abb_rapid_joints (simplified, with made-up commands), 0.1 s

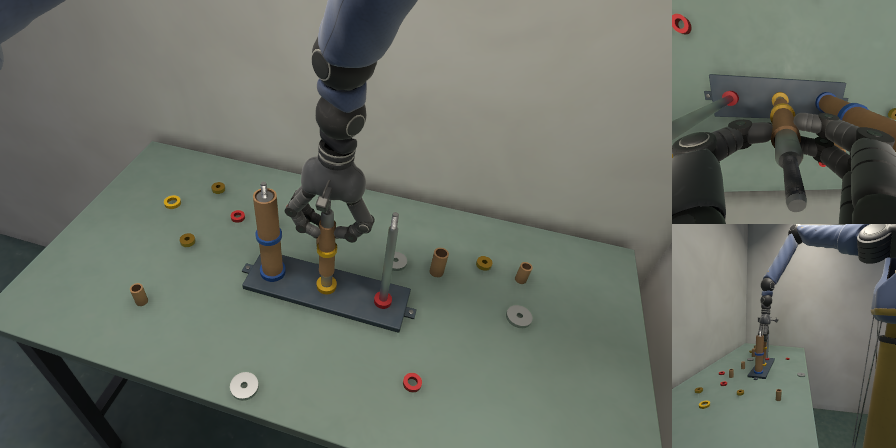R joints 37 120 -97 117 -28 3 56, 149 -797 182, 6 4 -100, 87 49 7, 21, tips 0 -23 158, 15 20 160, -15 21 160. Torso joints 847. Base. Camera -330 -358 859, 51 -49 -71, -68 -74 2
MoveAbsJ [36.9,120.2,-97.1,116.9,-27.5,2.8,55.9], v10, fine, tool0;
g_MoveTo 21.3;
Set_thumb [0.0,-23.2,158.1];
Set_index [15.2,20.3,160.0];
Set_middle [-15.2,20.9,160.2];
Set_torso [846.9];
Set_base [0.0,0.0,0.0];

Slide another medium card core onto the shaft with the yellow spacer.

MoveAbsJ [36.8,120.2,-97.0,117.0,-27.6,2.8,55.9], v10, fine, tool0;
g_MoveTo 19.1;
